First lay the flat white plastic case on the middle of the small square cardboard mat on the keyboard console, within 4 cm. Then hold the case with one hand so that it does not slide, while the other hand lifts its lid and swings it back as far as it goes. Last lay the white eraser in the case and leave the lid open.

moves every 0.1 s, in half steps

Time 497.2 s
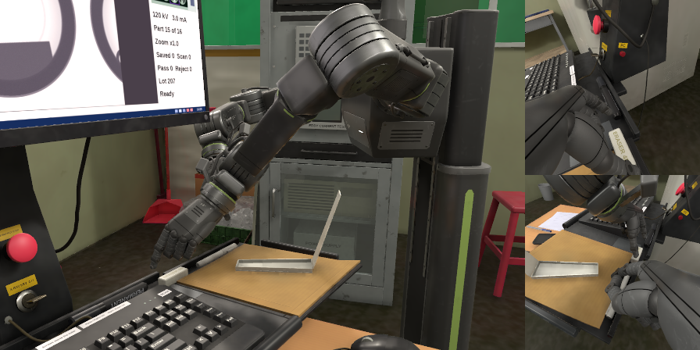C513 R486571483555582485452517414000t528566579i524592602m505534554r492532549l481532546e490527583 L460579441464590524555500583049t513503604i513419606m505464562r492466555l482467550e530493409

L504536498e467498524
L504536499e460490531
L502532502e460486533
L502528502e462486533
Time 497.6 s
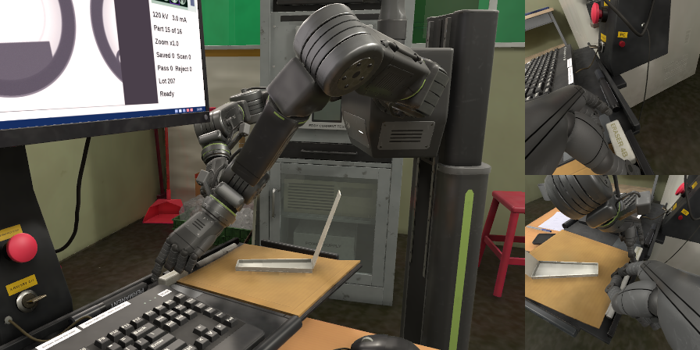C513 R486571483555582485452517414000t528566579i524592602m505534554r492532549l481532546e490527583 L460585441464590523555500584049t513503604i513419606m505464562r492466555l482467550e525492413

Le471492526
L502510502
hold
Lt500497500i500502500
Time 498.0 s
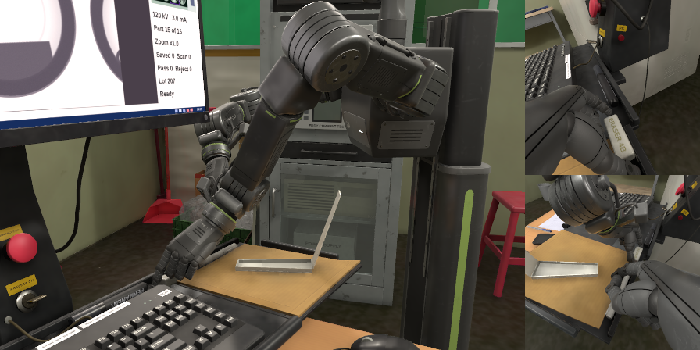C513 R486571483555582485452517414000t528566579i524592602m505534554r492532549l481532546e490527583 L460588441464590523555500584049t513503604i513419606m505464562r492466555l482467550e522491416

Lt500491500i500507500
Lt500488500i500511500
Lt500493500i500506500
Lt500496500i500503500m500500499r500500499l500500499
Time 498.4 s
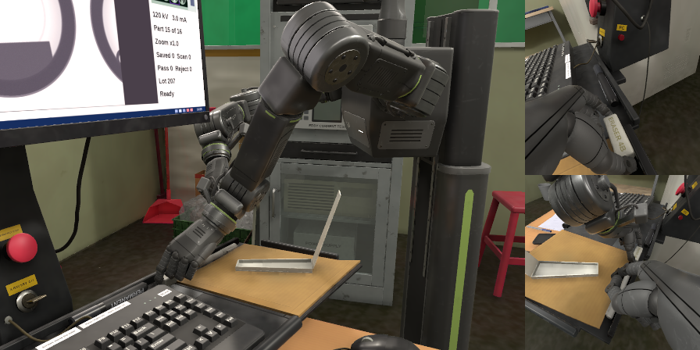C513 R486571483555582485452517414000t528566579i524592602m505534554r492532549l481532546e490527583 L460588441464590523555500584037t513494604i513427606m505464562r492466555l482467550e522491416

Lt500492500i500507500m500500497r500500497l500500498
L502494502l501500498
L502480502t501491500i501509500m500500497l501500498e511494493
L500462502i501509500m500500497r500500498l501499498e522490485
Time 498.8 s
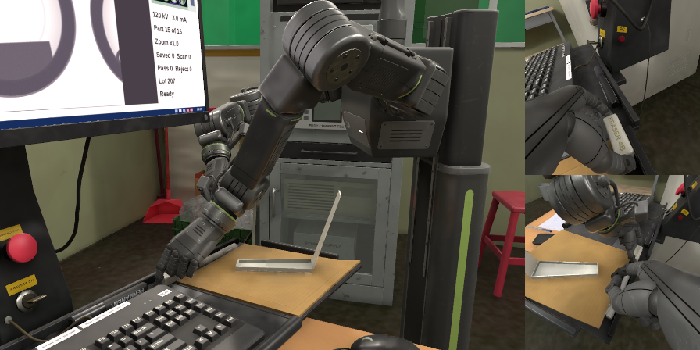C513 R486571483556582485452517414000t528566579i524592602m505534554r492532549l481532546e490527583 L460587441464590523554500584035t513493605i513427606m505464559r492466553l483467548e522491416

L500450502t501491500r500500498e526484485
L500448502m500500497r500500498l500500498
L500462502
Lm500500497r500500498l500500498
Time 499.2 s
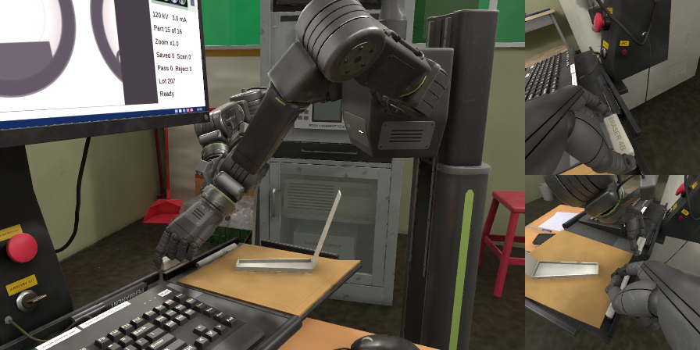C513 R486571483555582485452517414000t528566579i524592602m505534554r492532549l481532546e490527583 L460580441464590523554500584034t513493605i513428606m505464556r492466550l482467545e526488414

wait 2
Lm500499499r500499498l500499499
hold
L506498503500502500500
L515498504500508500500
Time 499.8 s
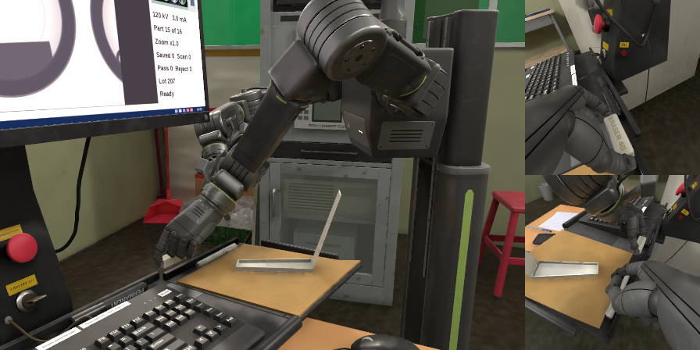C513 R486571483555582485452517414000t528566579i524592602m505534554r492532549l481532546e490527583 L460579441464590524555500584035t513493605i513428606m505463553r492465548l482466544e527487413

L527496507500518500500r499499499l500499499
L539494509502530500500
L552494511502540500500
L560494514502546498500
